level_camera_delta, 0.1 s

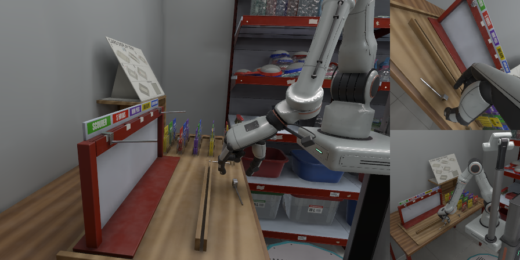R 148 287 643, -4 93 36, -100 -4 -3, 40, tips 22 24 177, 22 110 178, 8 62 105, -14 57 94, -30 55 84. Base. Camera 356, 1 24 97, 100 -4 0

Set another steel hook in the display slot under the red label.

R500510496500499500484t500513500i500488500m501500500r500500500l500500500 B500500500
